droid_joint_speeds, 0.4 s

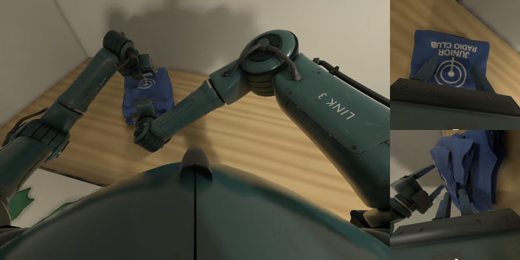R joints 92 -16 -125 89 -164 75 35, 491 178 97, 89 30 -33, -33 -7 -94, 19. L joints 53 28 -41 86 -148 84 43, 639 209 115, 57 2 -82, 14 -99 8, 75. Torso joints 345. Base. Head 0 54. Camera 102 0 483, 58 0 -81, 0 -100 0

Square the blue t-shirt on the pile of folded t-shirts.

[0.00, -0.03, 0.02, -0.08, 0.03, -0.05, -0.04, 0.80, 0.00, 0.00, 0.00, 0.00, 0.00, 0.00, 0.00, 0.32, 0.000, 0.000, 0.000, 0.000, 0.00, 0.00]
